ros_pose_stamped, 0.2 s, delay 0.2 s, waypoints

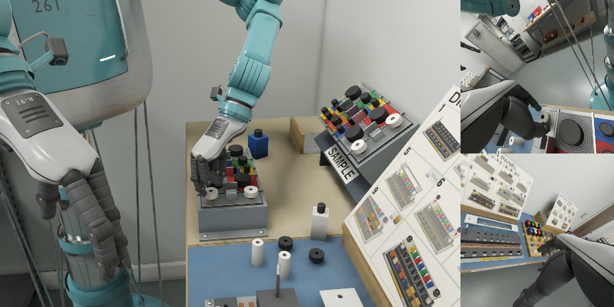R 507 -253 272, 0 0 -100, 100 0 0, 96, tips 15 -12 123, 21 106 124, 4 106 125. L 356 92 97, 0 1 -100, -3 100 1, 16, tips 15 -25 124, 16 -69 126, 6 -44 66. Base. Camera 814 -390 512, -57 68 -46, 77 64 -1
right_pose: {position: {x: 0.5074, y: -0.2534, z: 0.2721}, orientation: {x: -0.707, y: -0.707, z: 0.000, w: 0.000}}
right_gripper: {position: 0.0960}
right_thumb: {thumb_x: 0.0150, thumb_y: -0.0120, thumb_z: 0.1231}
right_index: {index_x: 0.0212, index_y: 0.1056, index_z: 0.1243}
right_middle: {middle_x: 0.0040, middle_y: 0.1063, middle_z: 0.1253}
left_pose: {position: {x: 0.3563, y: 0.0920, z: 0.0965}, orientation: {x: 0.016, y: -1.000, z: -0.006, w: 0.002}}
left_gripper: {position: 0.0163}
left_thumb: {thumb_x: 0.0151, thumb_y: -0.0250, thumb_z: 0.1245}
left_index: {index_x: 0.0159, index_y: -0.0689, index_z: 0.1258}
left_middle: {middle_x: 0.0064, middle_y: -0.0437, middle_z: 0.0664}
base: {forward: 0.0000, left: 0.0000, turn_left: 0.000}

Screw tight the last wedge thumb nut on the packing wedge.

right_pose: {position: {x: 0.5075, y: -0.2534, z: 0.2723}, orientation: {x: -0.707, y: -0.707, z: 0.000, w: 0.000}}
left_pose: {position: {x: 0.3562, y: 0.0909, z: 0.0963}, orientation: {x: 0.362, y: -0.932, z: -0.002, w: 0.004}}
left_gripper: {position: 0.0167}
left_thumb: {thumb_x: 0.0152, thumb_y: -0.0244, thumb_z: 0.1245}
left_index: {index_x: 0.0149, index_y: -0.0697, index_z: 0.1259}
left_middle: {middle_x: 0.0064, middle_y: -0.0433, middle_z: 0.0724}
base: {forward: 0.0000, left: -0.0001, turn_left: 0.000}
